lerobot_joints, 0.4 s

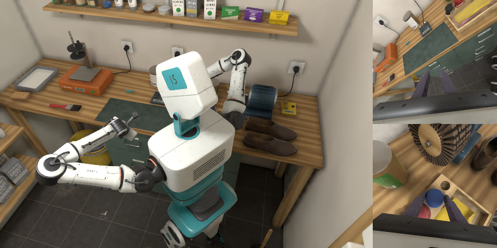R joints -43 136 25 115 -79 81 -19, 362 -406 58, -17 -44 -88, -93 37 0, 62. L joints 142 55 -124 142 82 -48 16, 406 110 184, 53 -37 -76, -84 -33 -42, 33. Torso joints 377. Base. Camera -486 425 1149, 55 -42 -72, -62 -78 -3
{"right_j1.pos": -43.1, "right_j2.pos": 135.6, "right_j3.pos": 25.0, "right_j4.pos": 115.1, "right_j5.pos": -79.5, "right_j6.pos": 80.7, "right_j7.pos": -19.3, "right_grip.pos": 48, "left_j1.pos": 142.2, "left_j2.pos": 54.7, "left_j3.pos": -124.4, "left_j4.pos": 142.0, "left_j5.pos": 82.5, "left_j6.pos": -48.1, "left_j7.pos": 15.8, "left_grip.pos": 26, "t1.pos": 377.3, "forward.pos": 0.0, "left.pos": 0.0, "turn_left.pos": 0.0}

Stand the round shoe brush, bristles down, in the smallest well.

{"right_j1.pos": -41.6, "right_j2.pos": 135.5, "right_j3.pos": 25.2, "right_j4.pos": 115.3, "right_j5.pos": -78.5, "right_j6.pos": 81.8, "right_j7.pos": -19.9, "right_grip.pos": 48, "left_j1.pos": 142.2, "left_j2.pos": 54.8, "left_j3.pos": -124.3, "left_j4.pos": 142.1, "left_j5.pos": 82.5, "left_j6.pos": -48.1, "left_j7.pos": 15.7, "left_grip.pos": 26, "t1.pos": 377.3, "forward.pos": 0.0, "left.pos": 0.0, "turn_left.pos": 0.0}
